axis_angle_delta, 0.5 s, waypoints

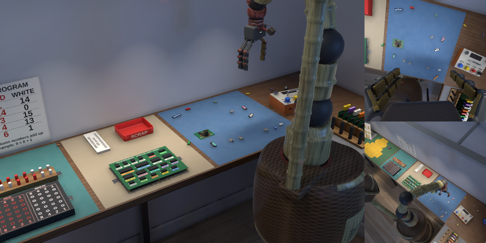R 440 -234 307, 0 0 -100, 0 -100 0, 132. Base. Camera -520 1213 990, 60 -63 -49, -73 -69 -1

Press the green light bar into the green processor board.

position: 1.0 3.2 -2.3; rotation: 0.01 0.01 1.00 8.7; gripper: 9.2
